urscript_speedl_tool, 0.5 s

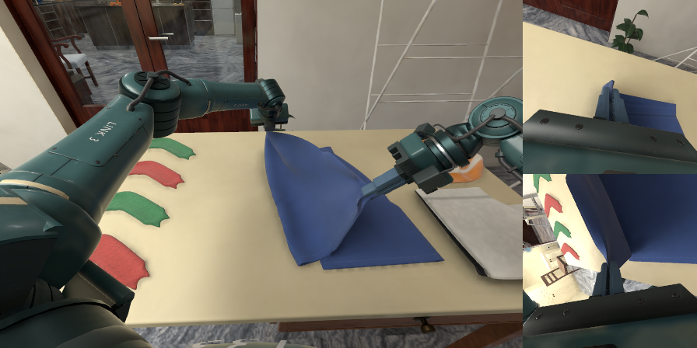R 215 320 326, -65 76 7, 76 65 3, 3. L 23 384 700, 1 78 63, 100 -5 5, 5. Base. Head 29 40. Camera 651, 0 64 76, 100 0 0

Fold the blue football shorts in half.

speedl(in_tool([0.000, -0.002, 0.002, 0.00, 0.00, 0.00]), a=5) # right
rq_move(255) # right
speedl(in_tool([0.000, -0.004, 0.000, 0.00, 0.00, 0.00]), a=5) # left
rq_move(251) # left
set_base([0.001, -0.002, 0.001])
set_head([0.00, 0.00])
